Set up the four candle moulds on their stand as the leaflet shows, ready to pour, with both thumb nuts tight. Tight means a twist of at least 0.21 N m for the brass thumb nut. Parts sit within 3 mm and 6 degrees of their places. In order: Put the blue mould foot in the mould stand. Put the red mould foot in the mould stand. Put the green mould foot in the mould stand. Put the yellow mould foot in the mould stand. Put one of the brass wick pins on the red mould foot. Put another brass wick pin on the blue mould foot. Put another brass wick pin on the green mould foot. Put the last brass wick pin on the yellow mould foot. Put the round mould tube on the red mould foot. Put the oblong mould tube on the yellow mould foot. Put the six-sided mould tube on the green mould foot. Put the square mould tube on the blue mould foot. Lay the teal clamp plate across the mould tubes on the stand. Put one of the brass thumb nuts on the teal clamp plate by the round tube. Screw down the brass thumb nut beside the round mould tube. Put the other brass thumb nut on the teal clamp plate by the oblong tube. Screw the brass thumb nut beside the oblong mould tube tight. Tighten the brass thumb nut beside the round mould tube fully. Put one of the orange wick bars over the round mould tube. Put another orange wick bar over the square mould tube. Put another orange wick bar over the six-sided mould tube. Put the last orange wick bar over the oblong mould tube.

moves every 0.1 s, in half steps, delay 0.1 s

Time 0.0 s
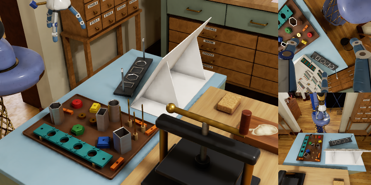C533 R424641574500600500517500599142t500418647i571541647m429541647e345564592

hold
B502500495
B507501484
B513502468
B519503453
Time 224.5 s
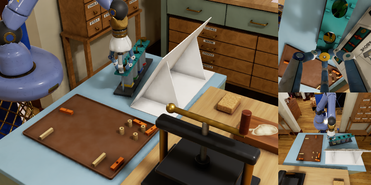C533 R480683566500600500579500438024t500480646i517510646m483511646e416584604

R498496500498612500500
R498496500500612500500
R498498500500610500500e510526535
R498496500500610498500
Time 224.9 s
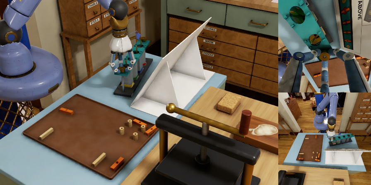C533 R480683566500600500509500400024t500480646i517510647m483511646e419588611

R498496500500612500500
R498496502500612500500e513530533
R498496502498612500500
R498496502498610500500
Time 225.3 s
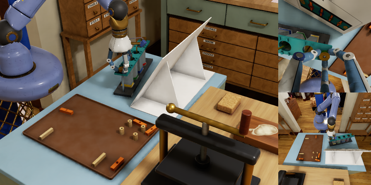C533 R480683566500600500433500426024t500480646i517509647m483511646e421595618

R500496500500610500500t500510496i484494492
R500496500500604500500t500507497i488495494m509493495e512532523
R500496502500568500500t500502499i496498498m503498498
Rt500499500i501500500m500501500
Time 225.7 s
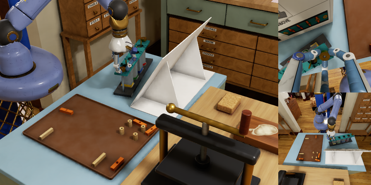C533 R479683566500600499400500502024t500480646i517510647m483511646e424602624

R498498500500494500500t500499500i501500500m499500500
R498498500500474500500t500498500i501501500m498500500
R500500500500440500500t500498500i501501500m498501500
R500500500500408500500t500497500i502502500m497502500e490476481
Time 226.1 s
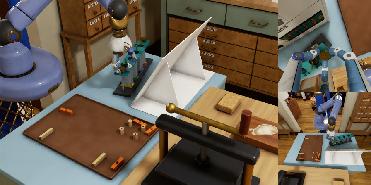C533 R479683566500600499400500494029t500477647i520511647m481511646e423600622

R500500500500392500500i502501499m498501500
R498500500500390500500t500499500
R498500498500390500500i502501500m499500500e489470473
R500498500500390502500t500499500i501501500
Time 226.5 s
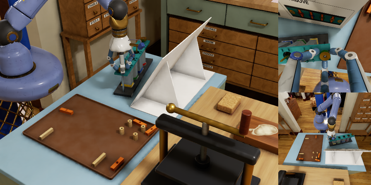C533 R479683566500600500434500425033t500475647i522512646m479513646e421594617

R500498500500390502500m499500500
R500500500500390500500
R498500500502392500500m499500500e489478471
R500498500500392500500
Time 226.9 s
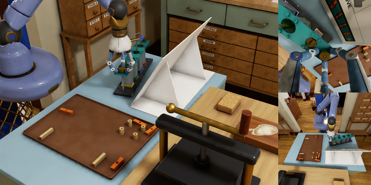C533 R479683566500600499509499400035t500474647i522513647m478513646e418588610

R502498500500392500500
R500500500500390502500
R500500498500390502500e493484471
R500500500500392500500
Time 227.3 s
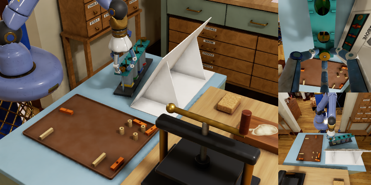C533 R479683566500600499578499437036t500474647i522513647m478513646e416584604

R498498500502392500500
R498498500502390502500
R500500500500390502500e494492475
R500500500500390500500
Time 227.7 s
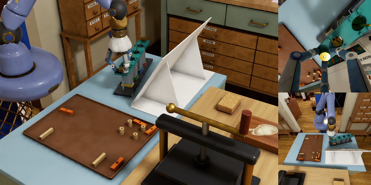C533 R479683566500600500599500513036t500474647i522513647m478513646e414581597

R500498500500392500500
R500498498500392500500
R500500500500392502500e496494478
R500500500500390502500
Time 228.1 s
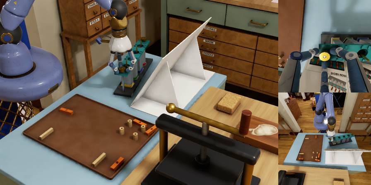C533 R479683566500600499560500580036t500474647i522513647m478513646e413579591

R500500500500390500500
R500500500502390500500
R498500500502392502500e496498481
R500500500500400500500
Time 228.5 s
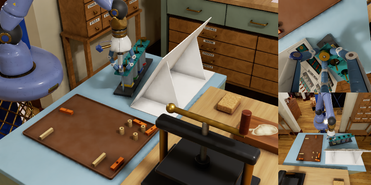C533 R479683566500600500483500599036t500474647i522513647m478513646e412579586

R500498502500436500500
R500498500500476500500
R500500500500496500500
hold
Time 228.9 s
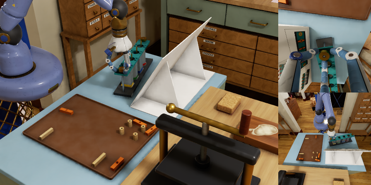C533 R479683566500600499447500585036t500474647i522513647m478513646e412578585

Rt500503500i498499500m502499500
Rt500505500i496498500m504498500
R500500500500510500500t500505500i496498500
R500500500500548500500t500505500i496498500m504498500
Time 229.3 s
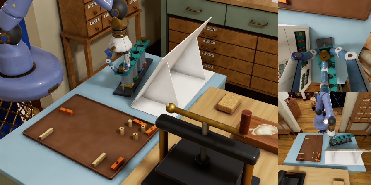C533 R479683566500600500449500586029t500478647i520511647m480511646e412578585

R500500500500588500500t500499500i496498500m504498500
R500500500500606500500t500501500i498499500m502499500
R498500500500610498500t500506498i494497498m504497498e505504529
R500500500498612498500t500511496i490495495m509493495
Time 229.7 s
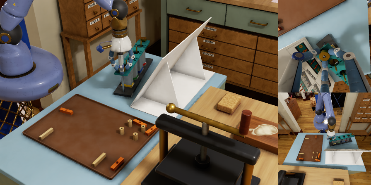C533 R479683566500600500518500598026t500478647i518510647m482511647e412579589

R500498500498612500500t500513494i486493492m513491492
R500498500500612500500i487493493m513491493
R500498500500612500500
R500498500500610500500t500511495e507510531
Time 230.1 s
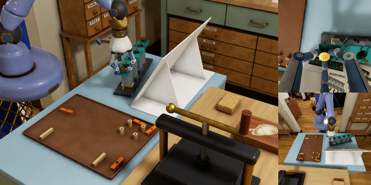C533 R479683566500600499584500554024t500480646i517510646m483511646e414580594

R500498500500610498500
R498498500500612498500
R498498500500612500500e509512531
R500498500500610500500
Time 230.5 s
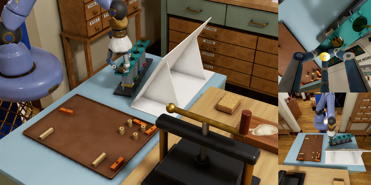C533 R479683566500600500599500485024t500480646i517510646m483511646e415582599

R500496500500610500500
R498498500500612500500e508518535
R498498500498612500500
R498496500498610500500m512490493
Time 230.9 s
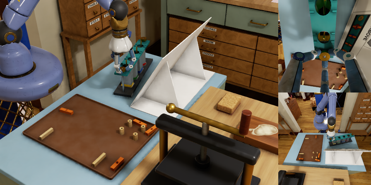C533 R480683566500600500548500412024t500480646i517510646m483511646e418587608

R498496500500610498500
R498498500500612498500e510524535
R498496500500612500500
R500496500500610500500
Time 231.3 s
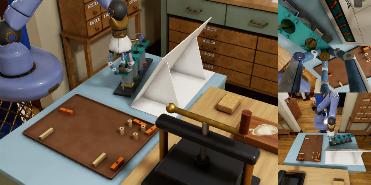C533 R480683566500600500478500402024t500480646i518510646m483511646e419590613

R498496500500610500500
R498496502498612500500e513532533
R500496502498612500500i486494493m511490493
R500496502500610498500
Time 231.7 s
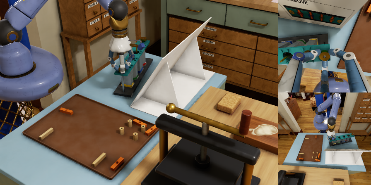C533 R480683566500600499409500458024t500480646i518510646m483510646e423598621

R498496500500604498500t500508497i489495495m509492495e512532523
R500496500500568500500t500503499i497498499m503498499
Rt500499500i501500500m500501500
R500498500500494500500i501500500m499501500
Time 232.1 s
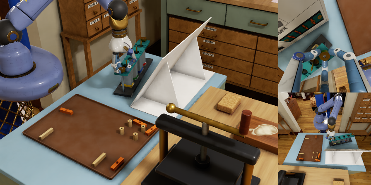C533 R480683566500600500400500507026t500479647i519510647m482511647e424603624

R498500500500472500500t500498500i501501500m498500500
R498500500500440500500t500498499i502501499m498501499
R500500500500408502500t500497500i503501500m498501500
R500500500500394502500t500498500i502501500m498501500e488472477
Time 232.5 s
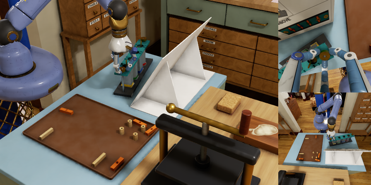C533 R479683566500600499406500467031t500476646i521511646m480512646e423599621

R500500500500390500500t500498500
R498500500500390500500i501501500m498501500
R498498500500390500500t500499500e489472473
R500498500500392502500
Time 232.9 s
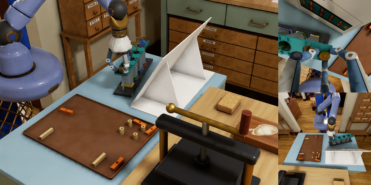C533 R479683566500600499459500409035t500474646i522512647m478513646e420592615

R500500500500392502500
R500500498502390500500
R500498500502390500500e489478469
R500498500500390500500
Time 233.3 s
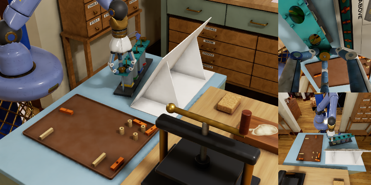C533 R479683566500600500528500404035t500474646i522513647m478513646e418588610

R500500500500392500500
R500500498500392500500
R500500500500392502500e493486473
R500498502500390502500
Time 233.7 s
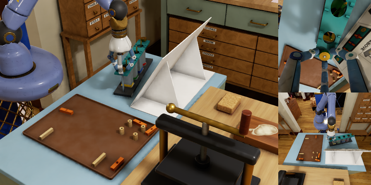C533 R479683566500600499593499463035t500474646i522513647m478513646e416583602

R500500500500390502500
R498500498502390500500e493490473
R498500500502392500500
R500500502500392500500
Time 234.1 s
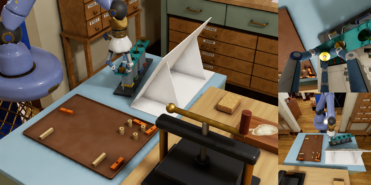C533 R479683566500600500591500542035t500474646i522513646m478513646e414581596

R500500500500390502500
R500500500500390502500
R500500500500392500500
R500500500500392500500e494496479
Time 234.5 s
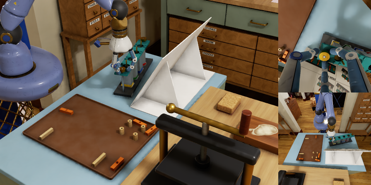C533 R479683566500600499533500594035t500474646i522513646m478513646e413579590

R500500500500390500500
R500500500500390500500
R498500498500398500500
R500500500500436500500i501500500
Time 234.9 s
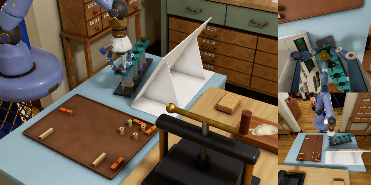C533 R479683566500600499456501590035t500474646i522513646m478513646e411578585

R500500500500476500500
hold
hold
R500500500500502500500t500502500i498499500m501499500
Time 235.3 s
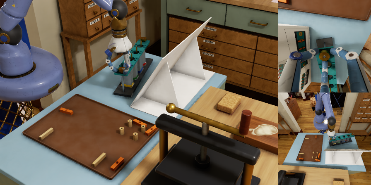C533 R479683566500600499447501585035t500474646i522513646m478513646e411578584

R500500500500510500500t500504500i496498500m503498500
R500500500500548500500t500504500e504502517
R500500500500588500500t500504500i496498500m503498500
R500500502500608500500t500499500i496498500m503498500
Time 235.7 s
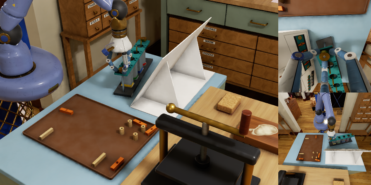C533 R479683566500600500478500597028t500478647i519511646m480512646e412579586

R500500500500612500500t500499500i496498500m503498500
R500500500500612500500t500501500i499500500m500499500e507506529
R500500500500610500500t500506498i494498497m505496497
R500500500498610500500t500510497i489495495m510493495
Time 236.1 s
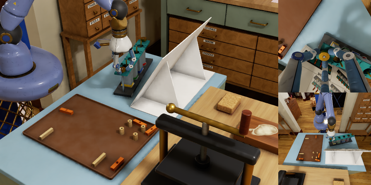C533 R479683566500600500556500583026t500478647i518509646m482512646e413580592

R500500498498612500500t500512495i486493493m513491493
R500498500500612498500e507510531
R500498498500610498500
R500498498500612500500i487495494
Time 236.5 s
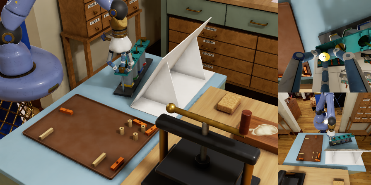C533 R479683566500600500597500526024t500480646i517508646m483513646e414581596

R500498498500612500500
R498498498498610500500m512489493e509514533
R498498498498610500500
R498498500500612498500
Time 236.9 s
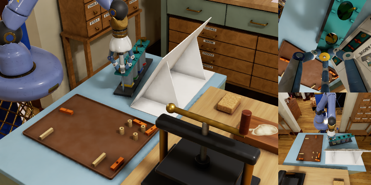C533 R480683566500600499585500447024t500480646i517508646m483513646e416584603

R498498498500612498500e509518533
R498498500500610500500i486496493m511489494
R498498500500610500500
R496498500500612500500e510524535
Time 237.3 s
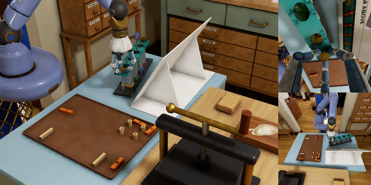C533 R480683566500600500509500400024t500480646i517508646m483513646e419589611

R496498500500612500500
R498498500500612500500
R498498502500610500500e511530533
R498498502498612500500i485497493
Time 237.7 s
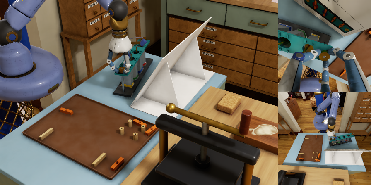C533 R480683566500600500433500425024t500480646i518508646m484513646e422595618

R498498502500612500500
R498498502500612500500t500509496i484498493m509487493e511532527
R500498502500604500500t500507497i488497495m506490495
R500498502500568500500t500503499i495500499m502497499
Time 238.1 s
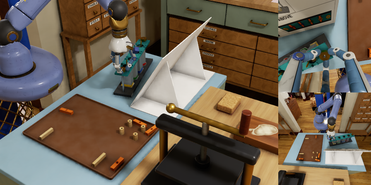C533 R480683566500600500400500495024t500480646i519507646m486514645e424601623

Rt500499500i499501500m499501501
R498498500500502500500t500499500i499503500m498500501
R498498500500494500500t500498500i500503500m497500500
R498500500500492500500t500498500i501503500m497501500
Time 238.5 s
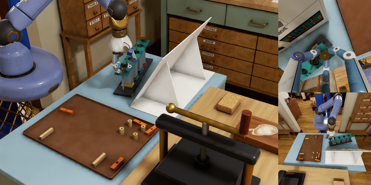C533 R479683566500600500400500505028t500478647i521508647m484515646e424602624

R500500500500492500500t500497500m497501500
R500500500500492500500i501502499
R500500500500488500500i501502500m498499500
R500500500500480500500i501502500m497498500
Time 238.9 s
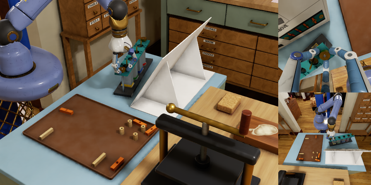C533 R479683566500600500400500499033t500475647i522510646m481516646e424601623

R500498500500470500500i501502500e498496498
R500498500500464500500m498498500
R500500500500462500500
R498500498500464500500t500499500m499499500
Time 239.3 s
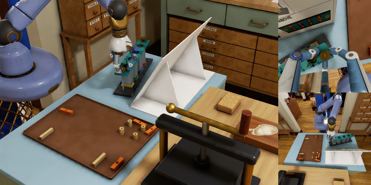C533 R479683566500600500404500474035t500475647i523512646m478513646e423600622

R498500498500460500500
R500498500500434500500i500501500
R500500500500406502500e490476479
R500500500500394500500
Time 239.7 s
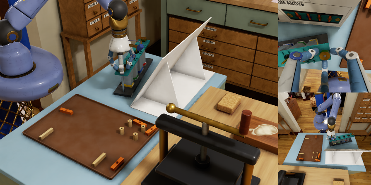C533 R479683566500600500420500440036t500474647i523513646m478513646e422597620

R500500500500392500500
R500498500500390500500e489474473
R500498500500390500500
R500500500500390502500
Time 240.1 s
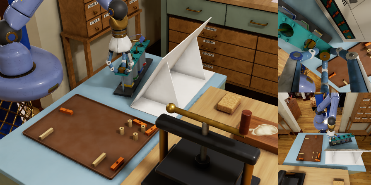C533 R480683566500600500498500400036t500474647i523513646m478513646e419590612

R498500498500392502500
R500498500500392500500e489480471
R500498500500390500500
R500500500500390500500
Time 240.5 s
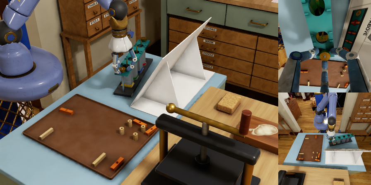C533 R479683566500600499571499430036t500474647i523513646m478513646e417585605

R500500500502392502500e493486469
R500500500502392502500
R500500500500390500500
R498498500500390500500
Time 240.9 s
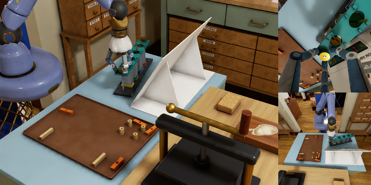C533 R480683566500600499600500503036t500474647i523513646m478513646e415582598

R498498500500390500500e494492477
R500500500500392502500
R500500500500392502500
R500500500500390500500
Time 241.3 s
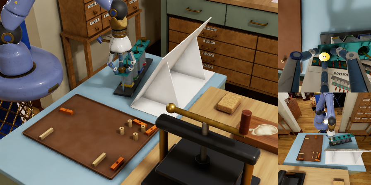C533 R479683566500600499567501574036t500474647i523513646m478513646e414580593

R500498500502390500500
R500500500500392502500
R500500500500392500500e496496481
R500500500500390500500
